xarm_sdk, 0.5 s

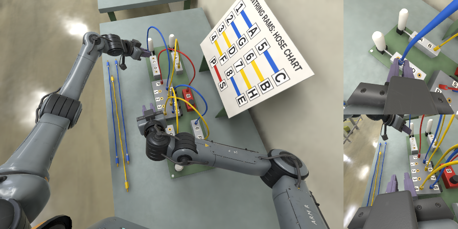R 419 178 194, 69 48 -53, 57 -82 0, 20. L 744 318 121, 60 -37 -71, -51 -86 1, 14. Base. Camera 214 16 753, 35 11 -93, 29 -96 0
right.set_servo_cartesian([419.3, 177.7, 194.2, 179.9, -57.8, 34.9])
right.set_gripper_position(177)
left.set_servo_cartesian([744.3, 317.7, 121.3, 179.2, -45.0, -30.2])
left.set_gripper_position(123)
base.move(0.0, 0.0, 0.0)

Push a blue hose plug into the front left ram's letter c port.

right.set_servo_cartesian([419.1, 178.0, 194.2, 180.0, -57.8, 34.9])
left.set_servo_cartesian([770.0, 308.1, 109.1, 179.3, -45.1, -29.4])
left.set_gripper_position(0)
base.move(0.0, -0.1, 0.0)
